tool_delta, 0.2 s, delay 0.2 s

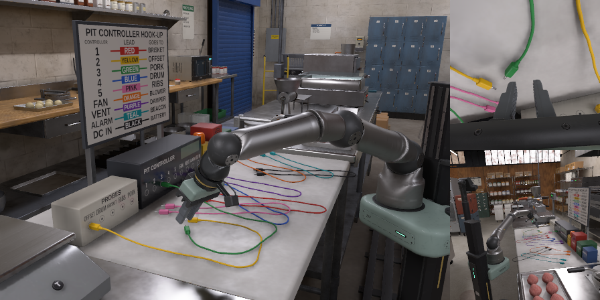R -95 422 925, -43 86 28, -61 -5 -79, 22. Camera 478, 0 26 97, 100 -1 0

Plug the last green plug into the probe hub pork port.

R503489507511498528500
